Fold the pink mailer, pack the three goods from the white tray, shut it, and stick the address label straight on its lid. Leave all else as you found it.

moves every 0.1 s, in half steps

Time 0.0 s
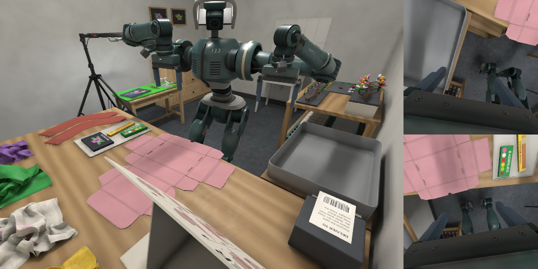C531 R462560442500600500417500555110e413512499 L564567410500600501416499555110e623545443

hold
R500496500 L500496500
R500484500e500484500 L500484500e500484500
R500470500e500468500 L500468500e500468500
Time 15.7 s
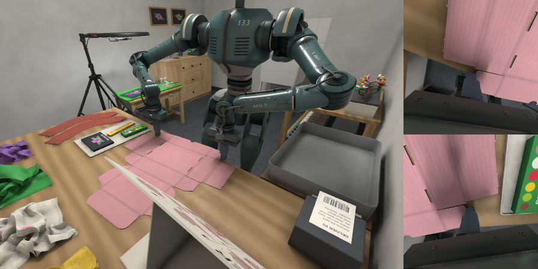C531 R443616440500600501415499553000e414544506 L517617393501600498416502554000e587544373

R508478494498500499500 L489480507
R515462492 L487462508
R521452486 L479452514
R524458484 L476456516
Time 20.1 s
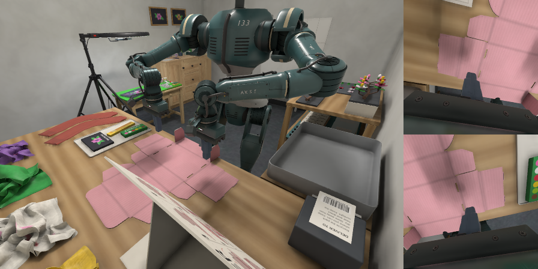C531 R448598417501600500427500568000e418544485 L499599368501600500428501569000e575534370

R394518477 L482518391
R401528475 L479528401e462502507
R414538473 L477540413497500501500e453506510
R443540476 L478542438
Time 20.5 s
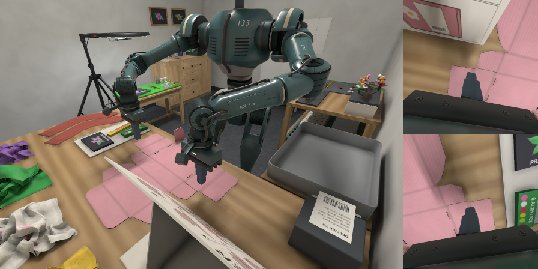C531 R428605411501600500427500568000e417543486 L495605348501600500428501569000e567534371

R469538480 L481540467
R487526488 L488526486
R495512494 L494512494
R499504497
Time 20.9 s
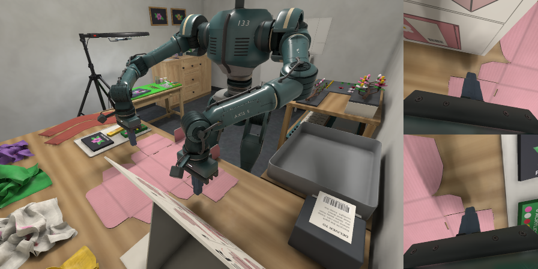C531 R425609409500600500427500568000e418545483 L493610345501600499428501569000e561537373

L500502500
L500502500
hold
R500504500 L500504500
R496520499 L497518501
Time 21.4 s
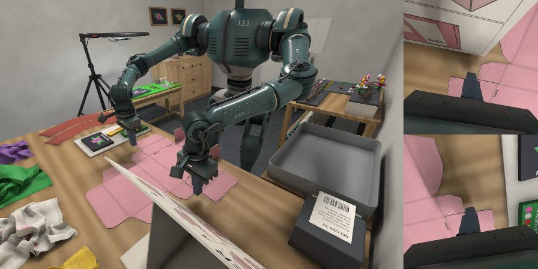C531 R425609409500600500427500568000e419545483 L493610345501600499428501569000e560537373

R495536496 L495534503
R497538497 L494536505
R503528497 L494528505
R509514492 L491514508
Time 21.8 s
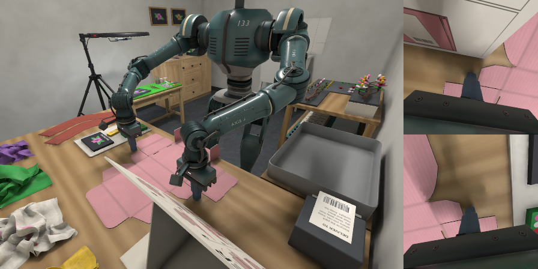C531 R425616408500600500427500568000e420548482 L492617345501600499428501569000e558540375

R513504485 L486506512
R513502485 L483504515
R509496490 L486498512
R508480494 L488482511
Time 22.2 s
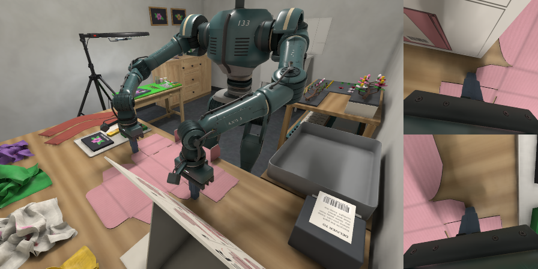C531 R427617406500600500427500568000e421548480 L490617347501600498428502569000e557541376

R511462491e493480496 L488464513
R518452483 L481454519
R521458481 L479458521
R505482497 L494482505
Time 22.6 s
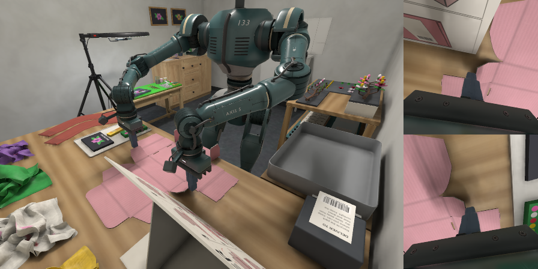C531 R428608404499600501427499568000e420544478 L488608349502600498427503569000e557537375

R484512516 L515512486
R479538521 L521538481
R488548511 L512548489
R501538498 L497538501
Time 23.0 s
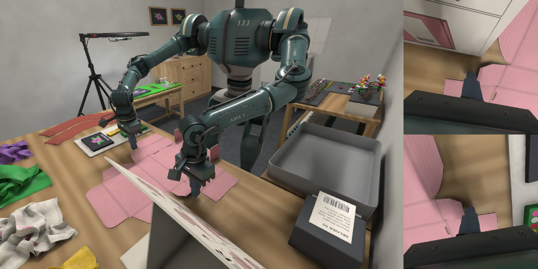C531 R426614407500600500427500568000e420547481 L491615346501600499428501569000e558540375

R509518490 L489518507
R509490490 L491490510
R506470494 L493470510e503480490
R512460489 L488460511
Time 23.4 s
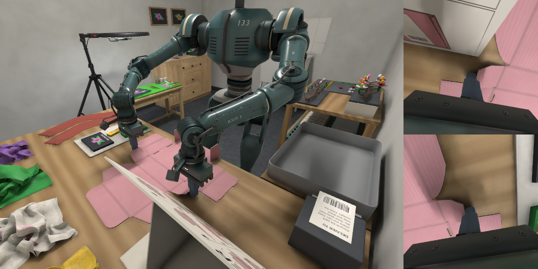C531 R427614406500600500427500568000e421547480 L489614348501600499428501569000e557539375

R515460486 L483462514
R522466478 L477466520
R530472472 L471472526
R538486466 L464488533
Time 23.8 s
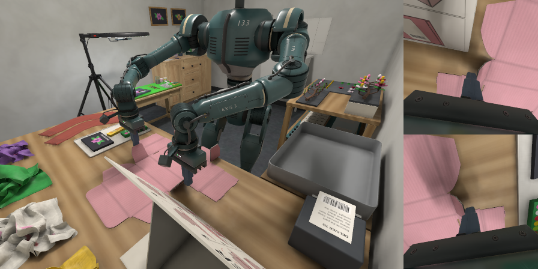C531 R432606401500600500427500568000e422545476 L485606352501600499428501569000e555536375

R542502461e521500460 L458502539
R537514463e523502461 L461514538
R533518469 L467520531
R527528475 L473528525
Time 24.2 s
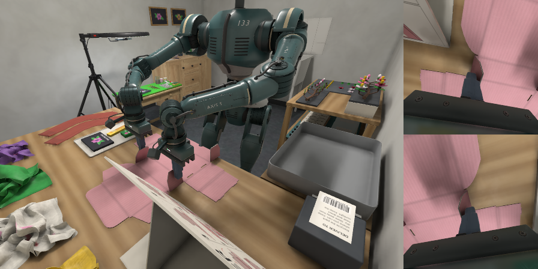C531 R440608393500600500427500568000e427546467 L476608360501600499428501569000e548537379

R521536481 L479536519
R512538489 L488538513
R506534494 L494534506
R503520499 L497520501
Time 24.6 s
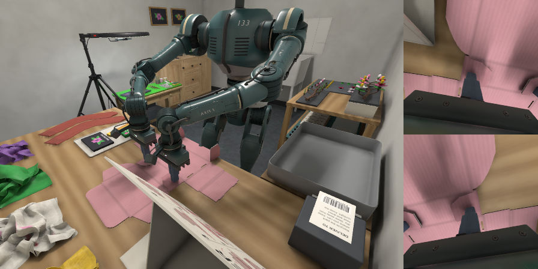C531 R444615391500600500427500568000e431549464 L473615363501600499428501569000e543541383

hold
hold
R500484500 L501486498
R499458502 L501460498
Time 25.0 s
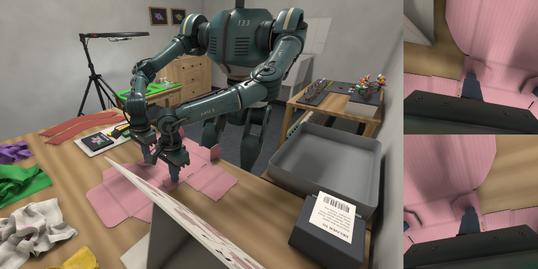C531 R444614391500600500427500568000e431548464 L473614363501600499428501569000e544541382

R498428508 L507428498e522460471
R499416523 L523416501
R497438556e457474549 L557438499
R494470586 L588468501
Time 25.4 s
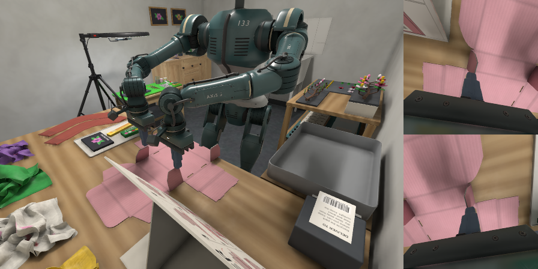C531 R443599397500600499427500568000e424543470 L479599362500600498428501569000e553533375

R483492600 L604490491
R472504602 L605504481
R460514601 L603512467
R450518598 L599518458e587498492
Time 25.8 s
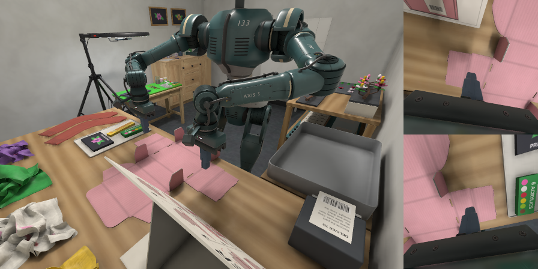C531 R437599419500600499427500568000e415542491 L502599358500600498428501569000e576533369

R448526591 L594528456e578496498
R454536578 L582536459
R467542552 L553540471
R481540526 L527538481
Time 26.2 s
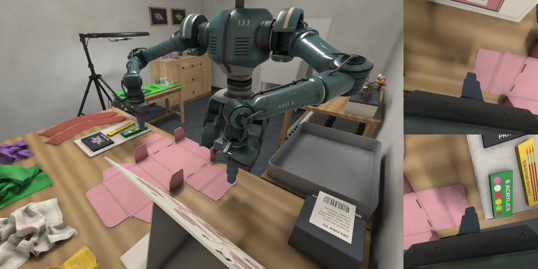C531 R428605434500600500427500568000e413540508 L518605351500600499428501569000e590534370

R491528510 L509526490
R494512505 L504514495
R497504501
hold
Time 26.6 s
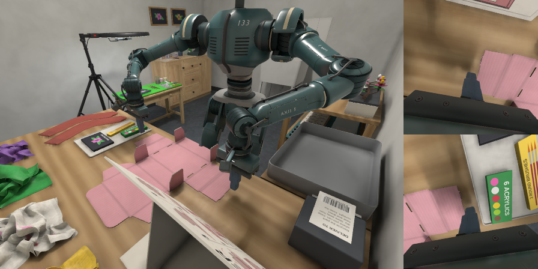C531 R426610436500600500427500568000e413541509 L520610349501600499428501569000e590535370

hold
hold
R501518503 L499518502
R503536503 L499536502
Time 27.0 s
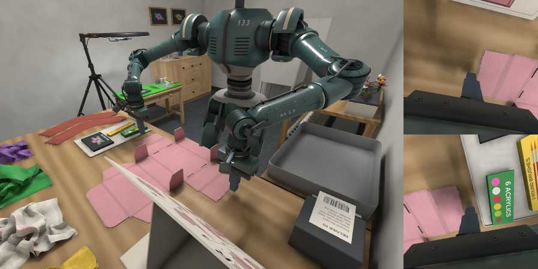C531 R426613437500600500427500568000e413541509 L520613349501600499428501569000e590536370

R504536501 L499536502503500499500
R503526497 L497526503
R509514492 L491514508
R512504487 L488506513
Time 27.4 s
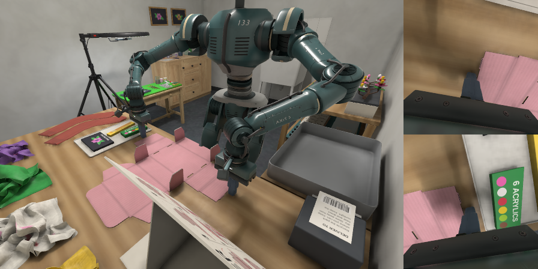C531 R427617436500600500427500568000e414544508 L519617350501600499428501569000e588539371

R515502486 L488502513500500500500
R512496489499500497500 L488496511
R509480492 L491480508
R510464488 L488462511
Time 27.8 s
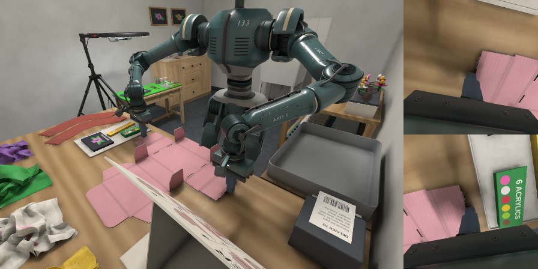C531 R428614435500600501427499568000e414544507 L518614351502600499427502569000e587538371

R516456484 L483456515
R521456479 L479458521
R526464477e496490480 L476464524e491482495
R524476478 L476476522
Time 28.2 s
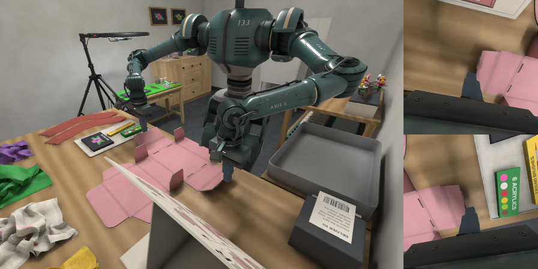C531 R431606432500600501427499568000e413541504 L515606353502600499427502569000e587534370

R508502494 L492504506
R491526510 L509528490
R481534519 L518534483
R481526519 L518526483
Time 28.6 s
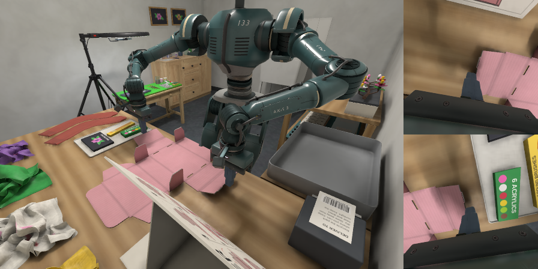C531 R429610434501600500427500568000e413542506 L517610351501600499428501569000e588535370

R488512513 L514512488
L506502494
hold
hold
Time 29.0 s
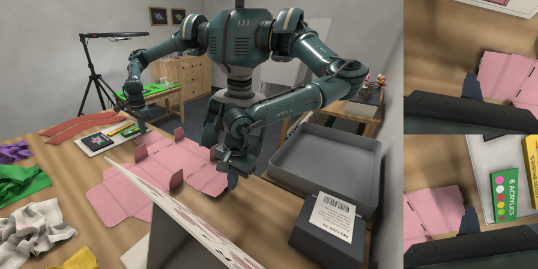C531 R428611435501600500427501568000e413541508 L519611350501600500428501569000e589536370

R503484497500500500510 L498480508500506500540
R509466490500500500540 L494458519500516500500
R530462472500500500540 L484444543500536500500
R549470452500500500540 L478446569500556500540
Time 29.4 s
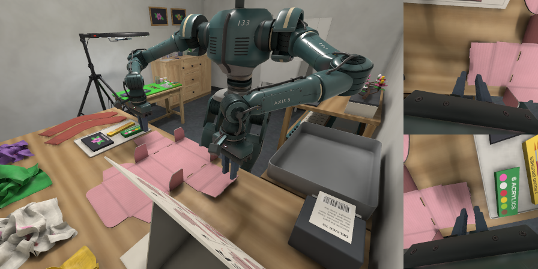C531 R432604431501600500427501568022e413541505 L516602357501600499443501582026e590533370

R563482440500500500540 L478458575500568500540e494476494
R567492435500500500540 L481474574500572500540
R569500436500500500540 L485488569502574501534
R569502436500500500536e528514419 L488498563503574499500
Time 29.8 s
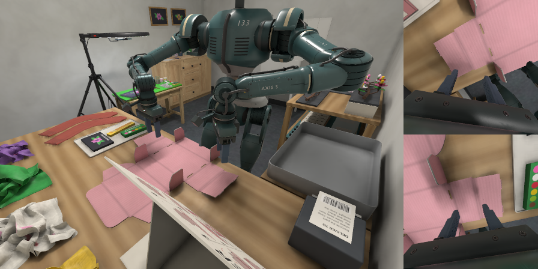C531 R447603417501600500427501568058e417546489 L512597373501600499495501600062e587530369

R569504436 L489502562501572498500
R569510436 L489502562500572500500
R565524439 L491504562502572501500
R557534445 L492504558502570501500
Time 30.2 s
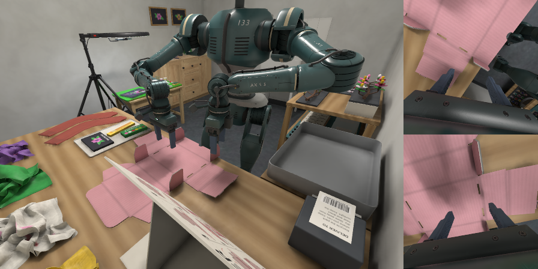C531 R462606404501600500427501568080e426549472 L510597386501600500548500588074e583530369

R545534458 L494502546502554501500e482494498
R530524472 L494500532500536500500
R517512485 L496500518500520500500
R509506492 L498500508500510500500
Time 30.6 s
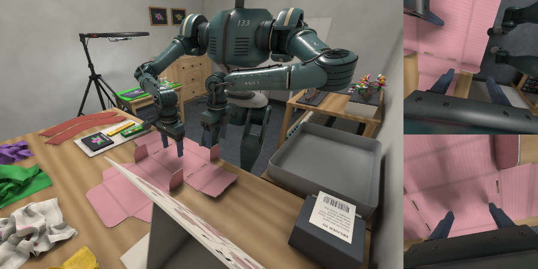C531 R468611398501600500427501568080e433552465 L509597392501600499568500573074e579530368

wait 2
L500500500
hold
R500502500 L500504500
R499518502 L500522500
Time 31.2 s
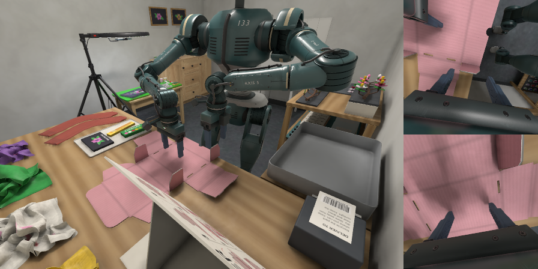C531 R468611398501600500427501568080e433553465 L509598393501600499569500572074e579530368

R501532503 L500542500
R501532504 L500552500499498502500
R501522504 L500550500
R500520506 L500540500500500500500
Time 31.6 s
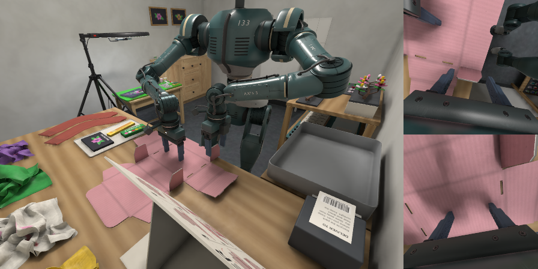C531 R468616398501600500427501568080e434554465 L509608393500600499568501573074e579535370

R500524506 L500530500500500500475
R501526509 L500516500500500500500
hold
hold
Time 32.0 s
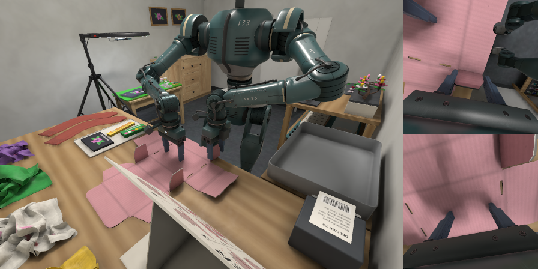C531 R468616399500600499427501568080e434555466 L509612393500600499568501573056e578537370

R500526506
hold
L500500500503500497500
L497496497518500483500
L494490492534500467500
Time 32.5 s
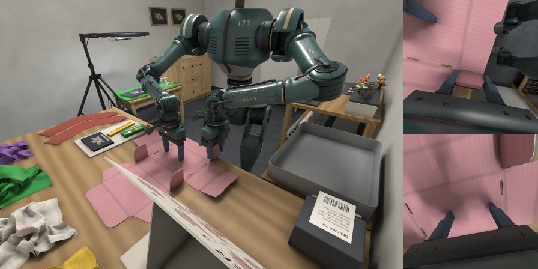C531 R468616399500600499427501568080e434555465 L509611392505600504568493573055e576537370

L491490489542500461500
L492492487542500461500
L490494484540500460500
L490496484537500463500
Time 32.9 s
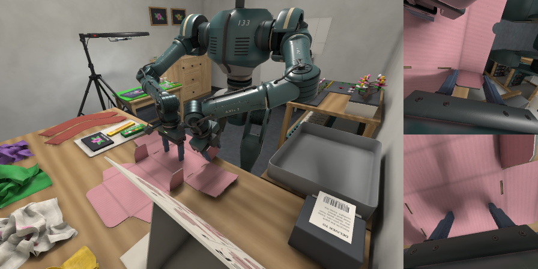C531 R468616399500600499427501568080e434555465 L507608391534587535560451563055e561539374

L490502484522500476500
L490506484507500492512
L492508487
hold
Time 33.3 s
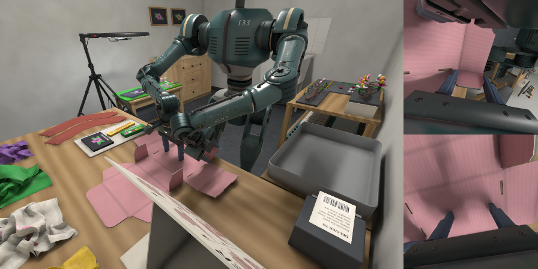C531 R468616398500600499427501568080e434555465 L506608389543578545554437556055e552541378

hold
hold
hold
L494500492
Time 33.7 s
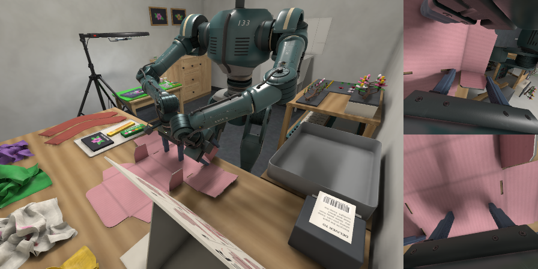C531 R468616398500600499427501568080e434555465 L505609389543579545554438557068e552541378

L480494477488500511500
L463484459474500523506e514466481
Re499502504 L452480445459498537500e532456470
L447480441449498547500e552458468
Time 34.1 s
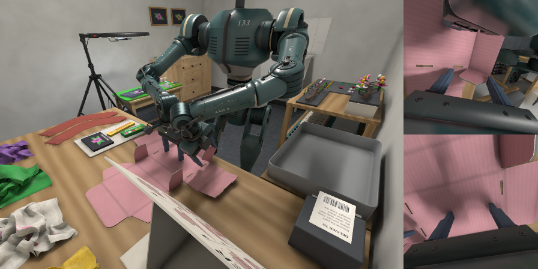C531 R468616398500600499427501569080e434554465 L500605383530590530562457566076e555535375

L447490441449500549500e552468475
L450498446454500544500e539480483
L459480456470500528500
L465456459
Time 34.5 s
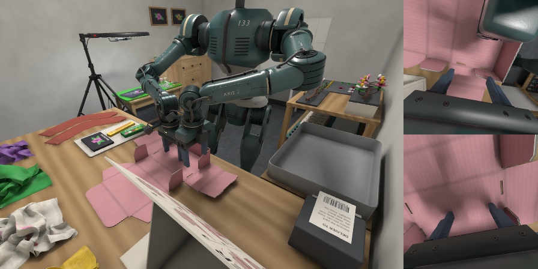C531 R468616398500600499427501569080e433554465 L490601372502600501569498572074e563530371

L458462453
L445480441
L443498440
L448504446
